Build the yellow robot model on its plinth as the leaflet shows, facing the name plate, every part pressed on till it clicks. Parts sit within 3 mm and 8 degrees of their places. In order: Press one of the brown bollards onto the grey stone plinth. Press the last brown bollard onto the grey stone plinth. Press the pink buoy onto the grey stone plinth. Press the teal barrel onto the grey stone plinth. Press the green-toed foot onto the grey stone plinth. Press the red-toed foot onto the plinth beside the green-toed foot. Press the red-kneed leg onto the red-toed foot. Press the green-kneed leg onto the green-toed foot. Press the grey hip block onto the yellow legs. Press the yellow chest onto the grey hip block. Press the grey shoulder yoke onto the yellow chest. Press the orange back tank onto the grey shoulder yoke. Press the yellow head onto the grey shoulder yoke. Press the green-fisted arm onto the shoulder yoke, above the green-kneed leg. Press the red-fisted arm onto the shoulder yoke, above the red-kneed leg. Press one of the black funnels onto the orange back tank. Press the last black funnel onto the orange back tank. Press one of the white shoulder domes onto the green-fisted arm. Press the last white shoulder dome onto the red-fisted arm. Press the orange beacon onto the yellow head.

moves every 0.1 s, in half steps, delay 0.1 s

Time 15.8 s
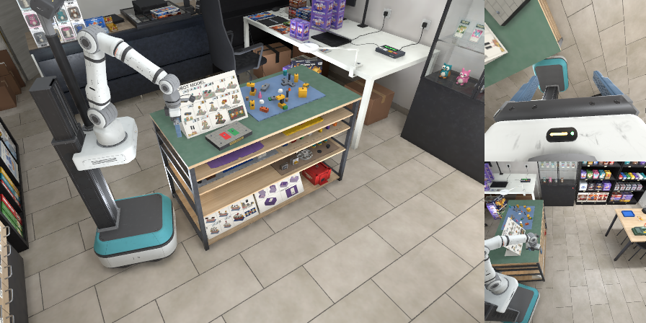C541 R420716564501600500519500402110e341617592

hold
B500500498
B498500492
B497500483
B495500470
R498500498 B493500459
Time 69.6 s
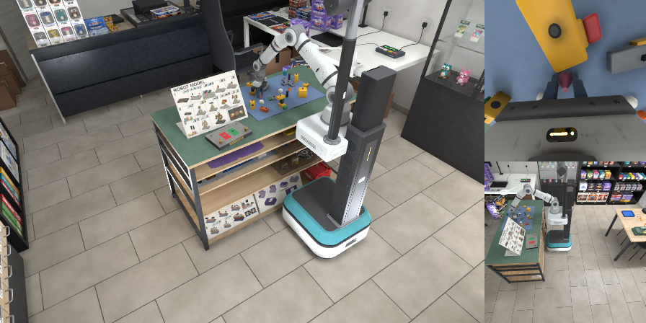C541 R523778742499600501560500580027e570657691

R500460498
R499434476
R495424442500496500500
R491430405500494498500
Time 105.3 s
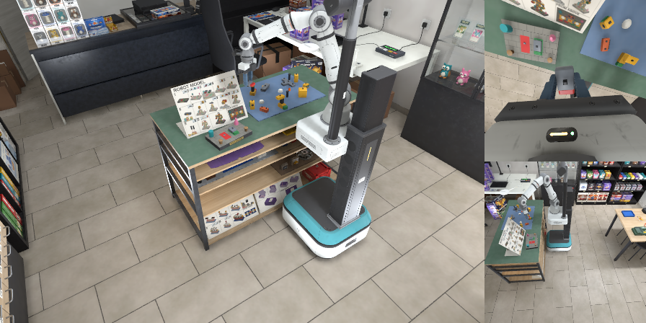C541 R502709655500600500561500579033e588621637

R408574431498522502500
R411582435498518502500
R417594439500514502500
R425604444500512502500
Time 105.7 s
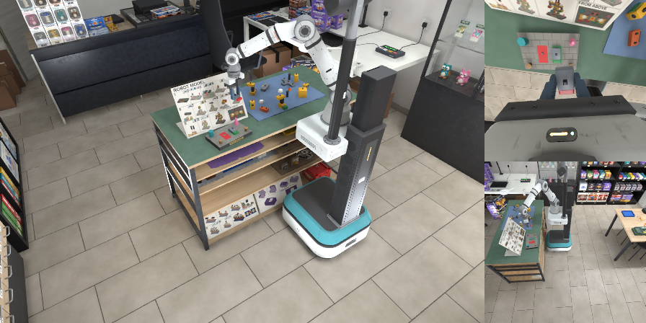C541 R484723641500600500573500569033e569630634

R437612449500510502500
R448620459
R462620470500504500500
R475614481
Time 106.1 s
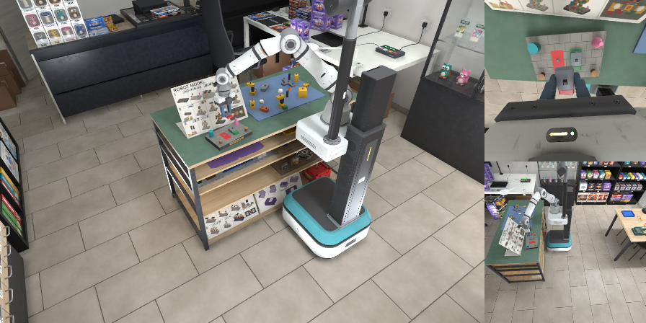C541 R471745630500600500578500563033e553644630

R485598489500502502500
R494580496
R498552500
R500524502
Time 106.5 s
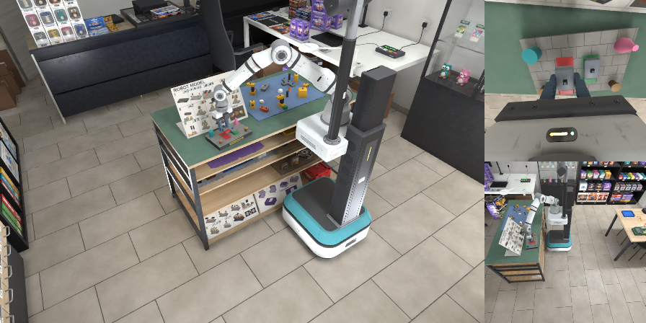C541 R467765627500600500579500562033e544654629

hold
hold
hold
R500510500
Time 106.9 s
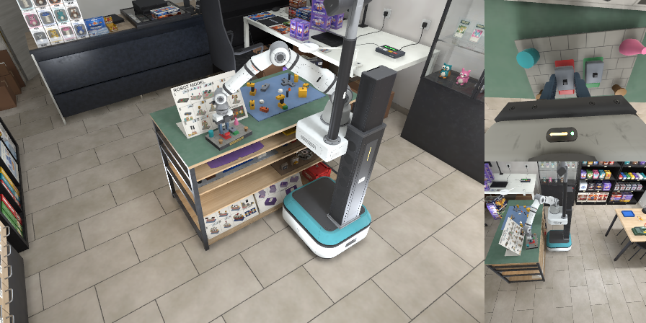C541 R467768628499600500579501562033e543656629

R502518500498500498500
R502522500
R500518500
R500518500
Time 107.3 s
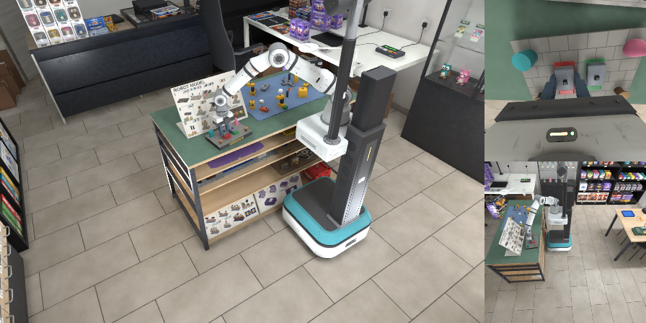C541 R467771628500600499579500562033e542658629

R500522500
R500522500
R500526500
R500528500
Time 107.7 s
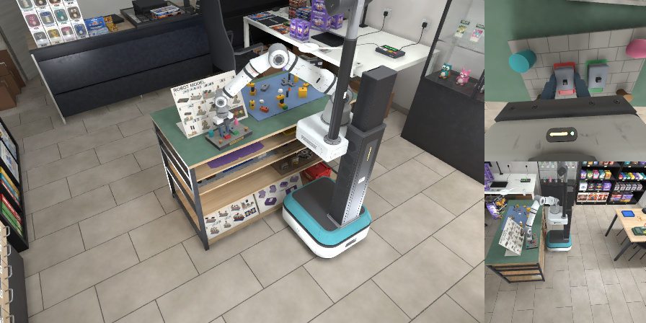C541 R467773628500600499579501562033e541659629

R500526500
R500516500
R500506500
R500504500
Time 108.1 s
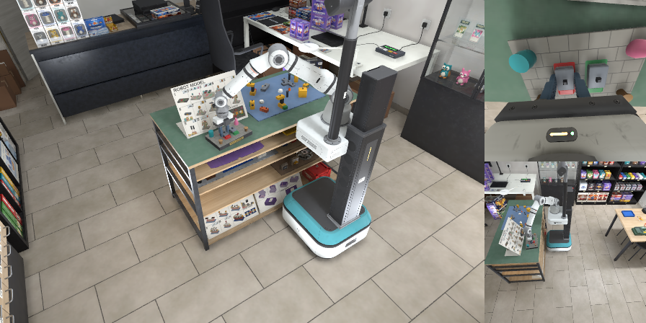C541 R467773628500600499579501562033e541659629

hold
hold
R500504500500500500511
hold
hold
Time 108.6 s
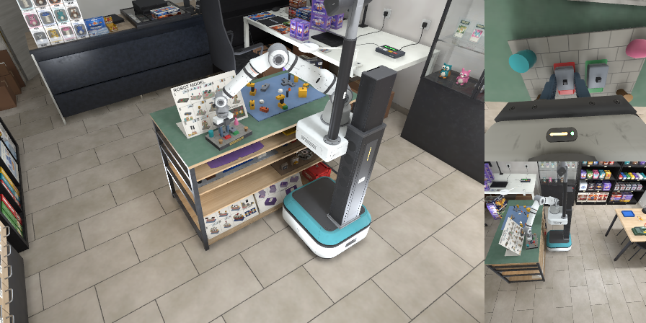C541 R467773628499600499579501562038e541659629

hold
R500484500
R500458502
R513438519500502500500
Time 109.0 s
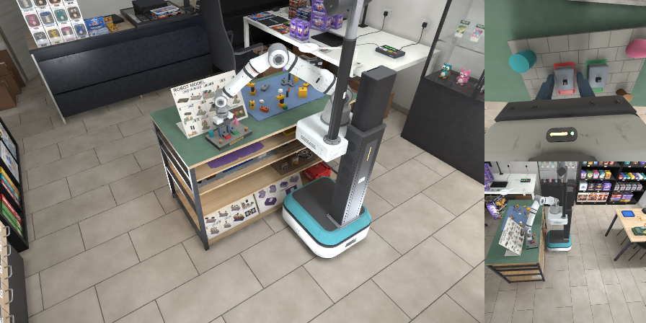C541 R467770628500600499579501562044e542657629

R537432550500506500500
R558442579500510500500
R569454598500512500500
R575466602500512498500
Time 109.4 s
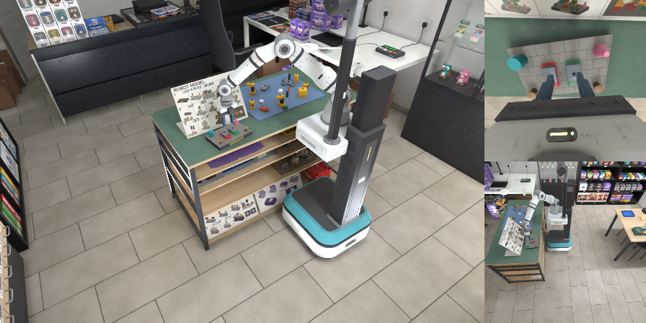C541 R475759639499600499581501558044e549648633

R577474604500512498500
R577478604500512498500
R576482606502512500500
R576484606502512500500
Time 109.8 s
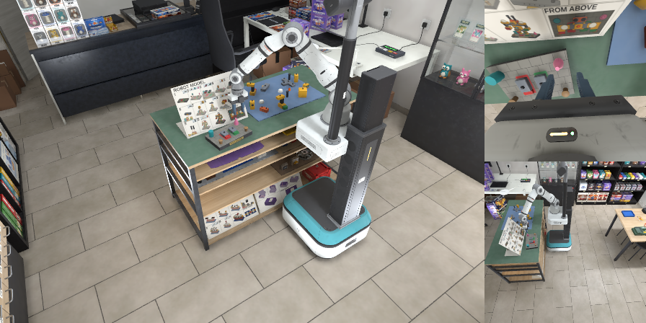C541 R490754659500600499586501551044e560639643

R578486606500512500500
R576486606500512498500
R576486606502512498500
R577488604502512498500
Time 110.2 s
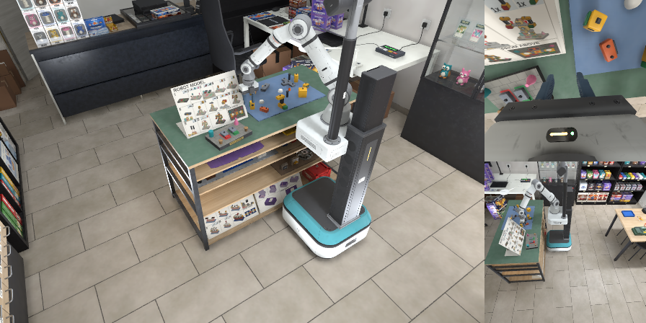C541 R506751680499600499590501544044e570633652

R578490606500512500500
R576492606500512500500
R576492606502514500500
R576492606502514498500
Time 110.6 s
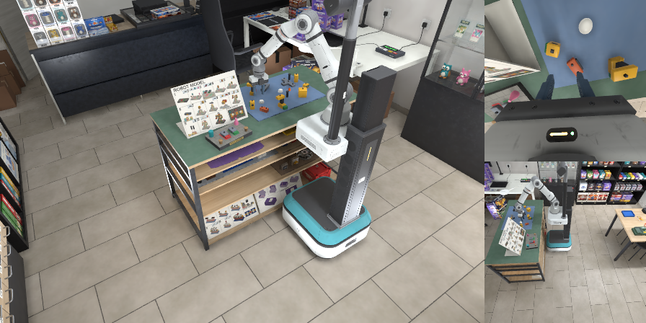C541 R524749704499600499594501535044e581630663

R578492606502512498500
R576494608500512498500
R576496606500512500500
R576496608502512500500
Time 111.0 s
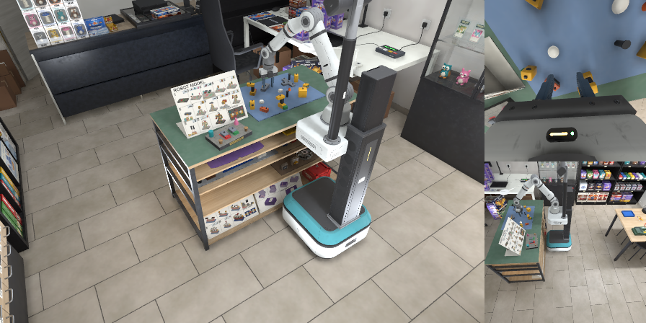C541 R538748723499600499596501527044e586630669

R578496608502512500500
R576496608502512498500
R576498606500512498500
R576500606500512498500
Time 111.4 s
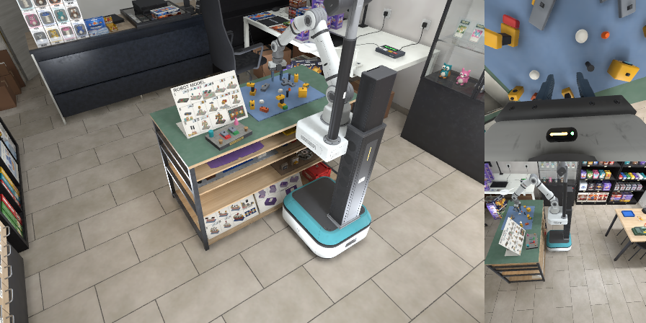C541 R554747744499600500598501519044e593633680

R578500608502514500500
R578502608502512500500
R578502606502512500500
R576504606502512500500
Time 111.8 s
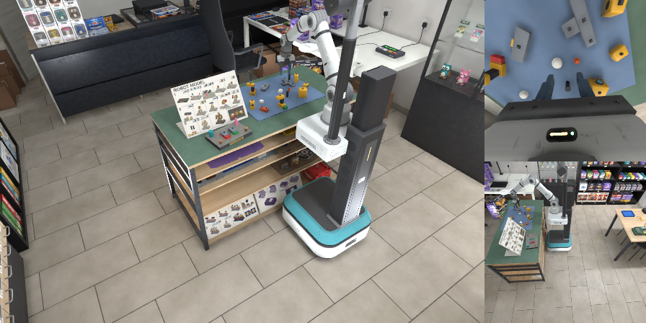C541 R570747765499600500599501511044e599639691

R576506606502512500500
R573510602500512498500
R567512592500510498500
R554516575502510500500
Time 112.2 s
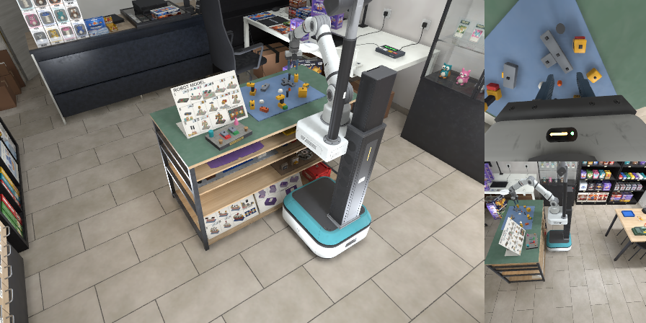C541 R585749786500600500600500502044e605649703

R539518554502506500500
R524516533502504500500
hold
R504500504
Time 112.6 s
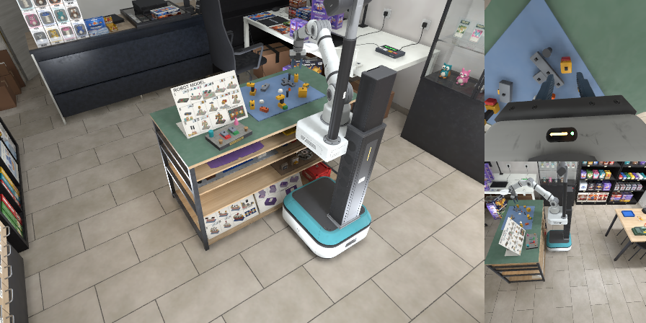C541 R592752796499600500600501498044e609658711

hold
hold
R500526500500502500503
R500550498
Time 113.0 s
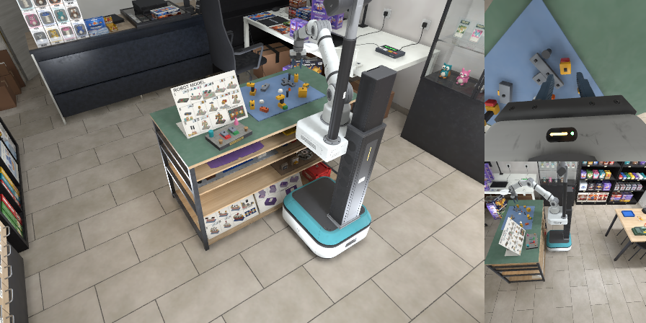C541 R593752796500600501600501498044e609658711

R500574498498504500500
R500576498
R500570498
R500552500
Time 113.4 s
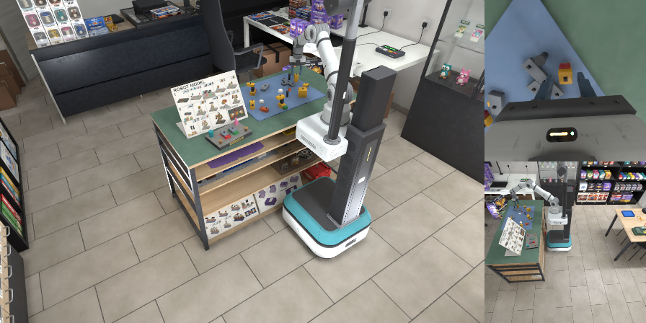C541 R593766796500600500600500496047e609664715

R500528500
hold
hold
hold
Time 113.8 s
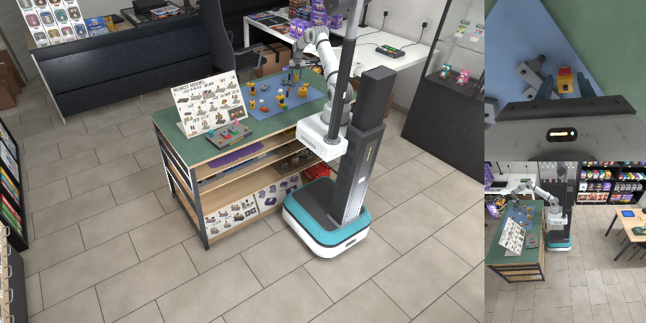C541 R593772796500600500600500496047e608667717

hold
R500498500500500498460
R500498500500500498460
R500500500500500500460
R500500500500500500460
R502500500500500500465
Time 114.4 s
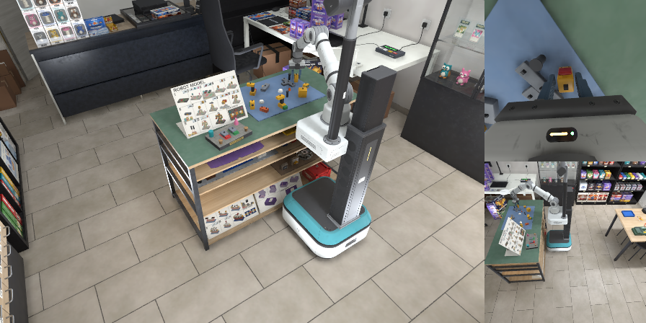C541 R593772796500600500600500496030e608667717

hold
hold
hold
R498484498
